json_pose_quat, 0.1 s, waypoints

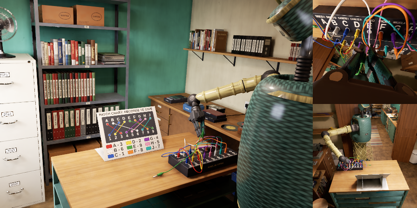R 554 -525 991, -48 44 -76, -66 -75 -1, 12. Camera 12 920 1575, 50 -82 -26, -84 -53 5
{"arm": {"position": [0.554, -0.525, 0.991], "rotation": [0.129, -0.877, 0.331, 0.324], "gripper": 0.012}}

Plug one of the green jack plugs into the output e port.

{"arm": {"position": [0.559, -0.541, 0.980], "gripper": 0.000}}
